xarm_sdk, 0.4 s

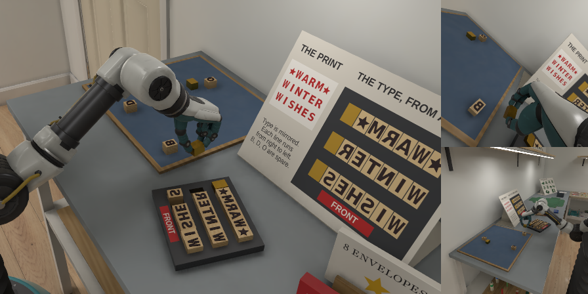R 557 -276 67, 6 -2 -100, 100 5 6, 22, tips 15 27 124, 24 65 126, 7 65 125, -10 41 57, -21 41 51. Base. Camera 103 -888 635, 52 61 -60, 79 -61 6
arm.set_servo_cartesian([557.4, -275.6, 66.8, 176.5, 1.1, 93.0])
arm.set_gripper_position(198)
arm.move_thumb(14.9, 27.4, 124.4)
arm.move_index(24.2, 64.6, 125.7)
arm.move_middle(6.6, 64.9, 125.3)
arm.move_ring(-10.1, 41.0, 57.0)
arm.move_little(-21.4, 41.0, 51.4)
base.move(0.0, 0.0, 0.0)

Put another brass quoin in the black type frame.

arm.set_servo_cartesian([507.0, -343.8, 62.2, 172.2, 2.9, 72.7])
arm.set_gripper_position(67)
arm.move_thumb(16.8, 42.9, 120.2)
arm.move_index(23.0, 57.5, 123.8)
arm.move_middle(6.2, 58.0, 122.5)
arm.move_ring(-10.0, 42.6, 56.0)
arm.move_little(-20.9, 41.0, 51.2)
base.move(-0.1, 0.1, 0.0)
